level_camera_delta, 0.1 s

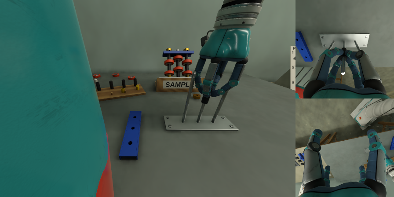R 412 -152 -51, 0 100 0, -53 0 85, 126, tips 0 -73 123, 72 0 123, 0 72 123, -72 0 123. L 154 106 222, -1 100 0, 72 1 69, 10, tips 0 10 123, 14 0 123, 0 -13 123, -10 0 122. Base. Head 58 30. Camera 216, 0 50 87, 100 0 0

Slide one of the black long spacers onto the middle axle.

R500500500 L499517500500500500499t500501500i501500500m500499500r499500500
